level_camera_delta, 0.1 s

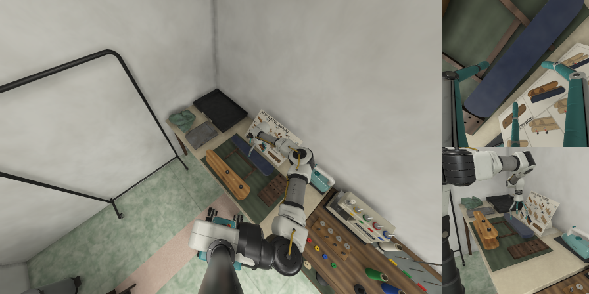R 275 1087 591, 0 100 0, 64 0 77, 134, tips 0 -74 199, 64 37 199, -63 37 199. Base. Camera 1991, 0 87 49, 100 0 0

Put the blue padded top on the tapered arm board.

R503526501500519500499t500501500i500500500m500500500 B500500500
